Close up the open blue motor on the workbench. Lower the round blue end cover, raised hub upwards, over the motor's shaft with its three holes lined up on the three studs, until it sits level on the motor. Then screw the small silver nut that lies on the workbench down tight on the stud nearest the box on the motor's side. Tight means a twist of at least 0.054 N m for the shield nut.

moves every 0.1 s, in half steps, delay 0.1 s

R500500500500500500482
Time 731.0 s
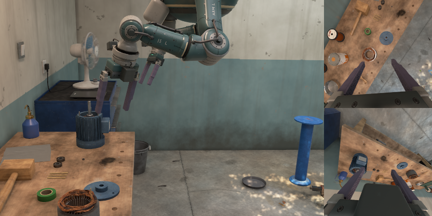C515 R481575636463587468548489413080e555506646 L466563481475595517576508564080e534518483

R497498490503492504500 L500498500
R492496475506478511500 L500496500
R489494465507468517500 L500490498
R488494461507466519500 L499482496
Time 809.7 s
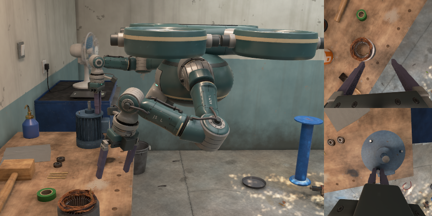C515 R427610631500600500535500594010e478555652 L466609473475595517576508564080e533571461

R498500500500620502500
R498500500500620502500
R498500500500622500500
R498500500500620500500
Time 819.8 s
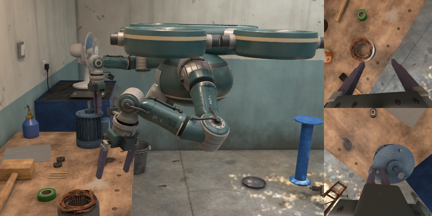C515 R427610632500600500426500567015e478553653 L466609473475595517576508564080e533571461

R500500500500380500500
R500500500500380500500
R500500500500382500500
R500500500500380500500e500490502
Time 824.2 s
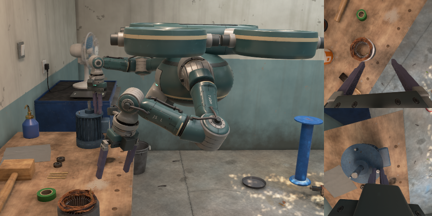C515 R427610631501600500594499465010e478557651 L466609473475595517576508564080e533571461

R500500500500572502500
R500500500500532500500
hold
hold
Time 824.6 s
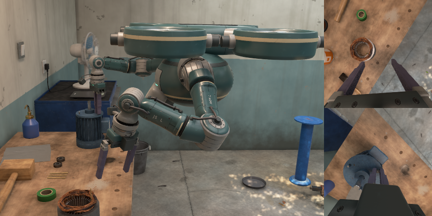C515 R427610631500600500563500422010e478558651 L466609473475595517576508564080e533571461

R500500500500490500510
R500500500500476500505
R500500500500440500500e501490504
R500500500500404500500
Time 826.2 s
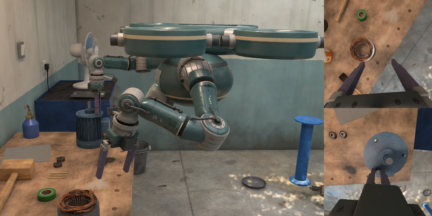C515 R427610631500600500500500600015e478554653 L466609473475595517576508564080e533571461

R500500500500380500500
R500500500500380500500
R500500500500382500500e500490502
R500500500500380500500
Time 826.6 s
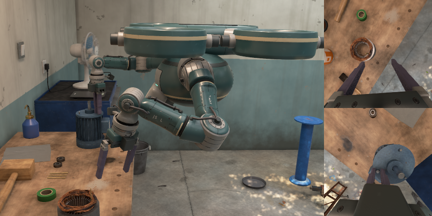C515 R427610631500600500426500567015e478554653 L466609473475595517576508564080e533571461

R500500500500380500500
R500500500500380500500
R500500500500382502500
R500500500500382502500
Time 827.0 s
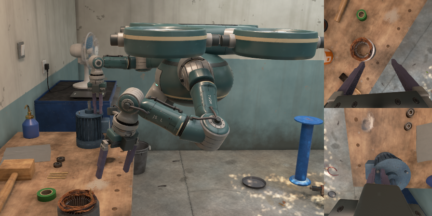C515 R427610631501600500401501490015e478553653 L466609473475595517576508564080e533571461

R500500500500382500500
R500500500500380500500
R500500500500380500500
R500500500500380500500e500490502
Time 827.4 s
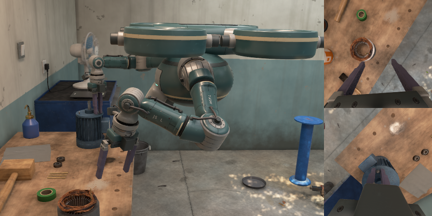C515 R427610631500600500440500420015e478553653 L466609473475595517576508564080e533571461

R500500500500382500500
R500500500500390500500
R500500500500428500500
R500500500500468500500
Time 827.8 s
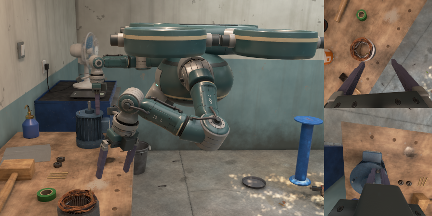C515 R427610631500600500517500402015e478551653 L466609473475595517576508564080e533571461

hold
hold
R500500500500510500485
R500500500500524500500
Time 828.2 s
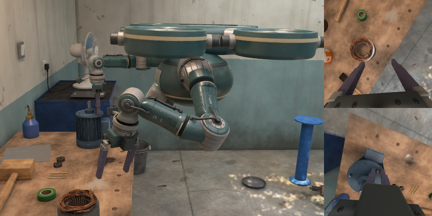C515 R427610631500600500531500405015e478551653 L466609473475595517576508564080e533571461

R500500500500560500500
R500500500500596500500
R500500500500614500500
R500500500500618500500
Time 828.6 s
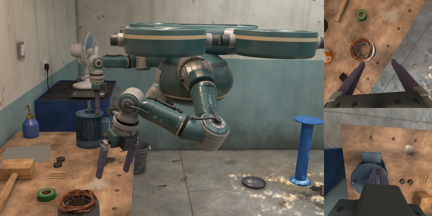C515 R427610632500600500493500400010e478552653 L466609473475595517576508564080e533571461

R500500500500618500500e500500500
R500500500500620500500
R500500500500620500500
R500500500500620500500
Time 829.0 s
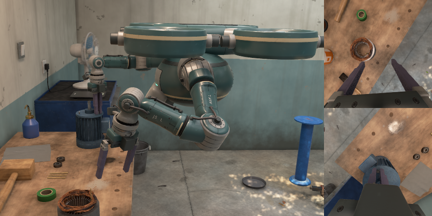C515 R427610632500600500422500437010e478552653 L466609473475595517576508564080e533571461

R500500500500620500500
R498500500500620500500e500498500
R498500500500620500500
R498500500500618500500
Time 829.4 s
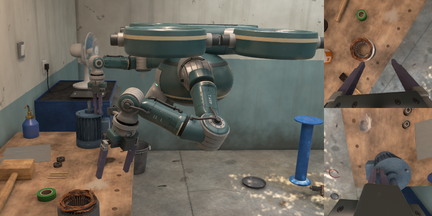C515 R427610632500600500401500516010e478553653 L466609473475595517576508564080e533571461

R498500500500618500500
R498500500500620500500
R498500500500620500500
R498500500500620500500
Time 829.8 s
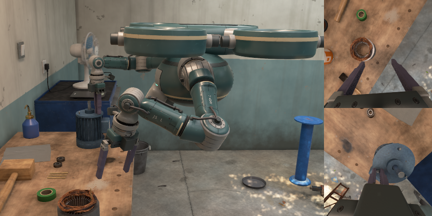C515 R427610632500600500445500584010e478554652 L466609473475595517576508564080e533571461

R498500500500620500500e500500500
R498500500500620502500
R498500500500620502500
R498500500500620500500
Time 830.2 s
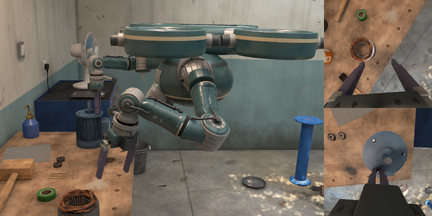C515 R427610631500600500525500597010e478554652 L466609473475595517576508564080e533571461

R498500500500618500500
R498500500500618500500
R498500500500618502500
R498500500500620502500e502502502
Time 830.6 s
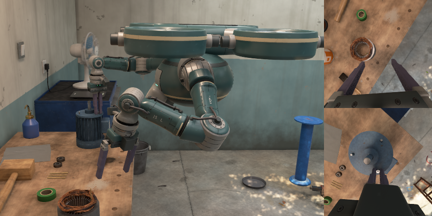C515 R427611631500600500588500547010e478556652 L466609473475595517576508564080e533571461

R498500500500620500500
R498500500500620500500
R498500500500620500500
R498500500500612502500
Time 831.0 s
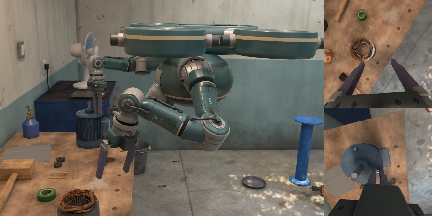C515 R427611631501600500594499466010e478557651 L466609473475595517576508564080e533571461

R498500500500572502500
R498500500500530500500
R498500500500506500500
hold
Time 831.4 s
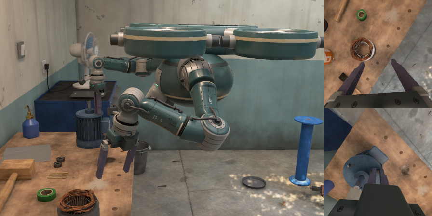C515 R427611631500600500563500423010e478558651 L466609473475595517576508564080e533571461

hold
R498500500500490500510
R498500500500474500504
R498500500500438502500e501488506
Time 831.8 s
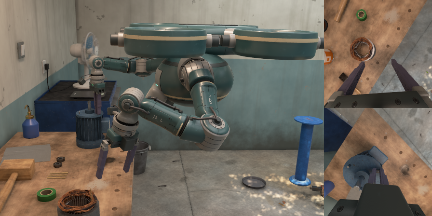C515 R427611631500600500564500423010e478558651 L466609473475595517576508564080e533571461

R498500500500404502500
R498500500500384500500
R502500500500380500500
R502500500500380500500
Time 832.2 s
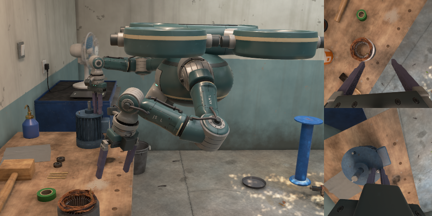C515 R427611632500600500596500470014e478556652 L466609473475595517576508564080e533571461

R500500500500380500500
R500500500500380500500
R500500500500382500500
R500500500500382500500
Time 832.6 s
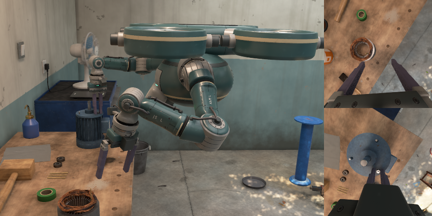C515 R427611631500600500586500552014e478556652 L466609473475595517576508564080e533571461

R500500500500382500500
R500500500500380500500e498488502
R500500500500380500500
R500498500500380500500
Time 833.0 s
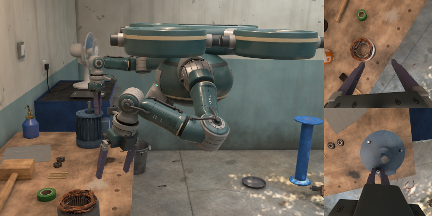C515 R427611631500600500520500598014e478555652 L466609473475595517576508564080e533571461

R500500500500382500500
R500500500500382500500
R500500500500382500500
R500500500500380502500
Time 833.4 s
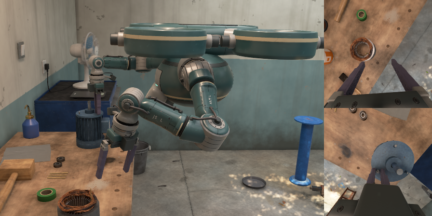C515 R427611631500600499442501581014e478554653 L466609473475595517576508564080e533571461

R500500500500380502500
R500500500500380500500
R500500500500380500500e498490500
R500500500500380500500
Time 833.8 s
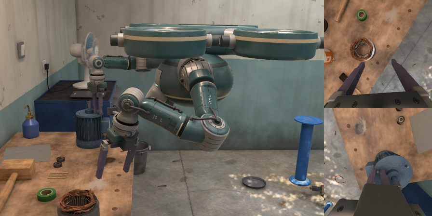C515 R427610631500600500401500511014e478554653 L466609473475595517576508564080e533571461

R500500500500380502500
R500500500500380502500
R500500500500380500500
R500500500500382500500
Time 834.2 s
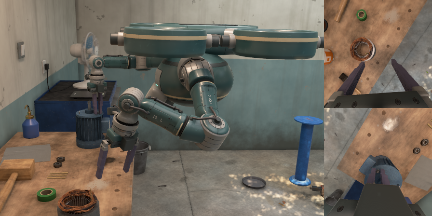C515 R427610631500600500426500433014e478552653 L466609473475595517576508564080e533571461

R500500500500382500500
R500500500500382500500
R500500500500388500500e500490502
R500500500500426500500
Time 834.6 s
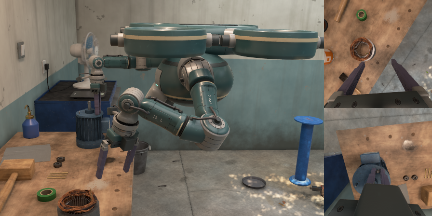C515 R427610631500600500498500400014e478552653 L466609473475595517576508564080e533571461

hold
hold
hold
R500500500500510500486
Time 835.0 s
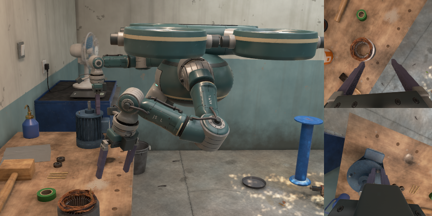C515 R427610631500600500531500405014e478551653 L466609473475595517576508564080e533571461

R500500500500524500500
R500500500500560500500
R500500500500594500500
R500500500500614500500
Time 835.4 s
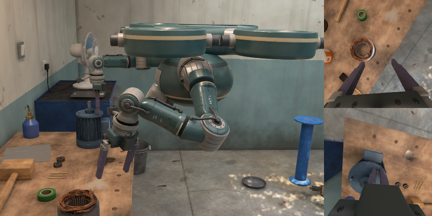C515 R427610631500600500511500401010e478551653 L466609473475595517576508564080e533571461

R500500500500618500500
R500500500500618500500
R500500500500618500500
R500500498500620500500
